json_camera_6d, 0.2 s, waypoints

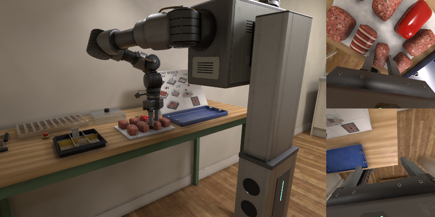R 425 -280 1345, 2 97 25, 80 -16 58, 110. L -44 69 982, 2 97 26, 55 -23 81, 36. Base. Camera 1237, -2 -97 -25
{"right": {"position": [0.425, -0.280, 1.345], "rotation": [-0.603, -0.190, 0.775, 0.798, -0.165, 0.580], "gripper": 0.110}, "left": {"position": [-0.044, 0.069, 0.982], "rotation": [-0.837, -0.122, 0.533, 0.547, -0.225, 0.806], "gripper": 0.036}, "base": [0.000, 0.000, 0.000]}

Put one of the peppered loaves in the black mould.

{"right": {"position": [0.425, -0.280, 1.345], "rotation": [-0.603, -0.190, 0.775, 0.798, -0.165, 0.580], "gripper": 0.110}, "left": {"position": [-0.050, 0.039, 0.977], "rotation": [-0.837, -0.123, 0.534, 0.547, -0.226, 0.806], "gripper": 0.035}, "base": [0.000, 0.000, 0.000]}
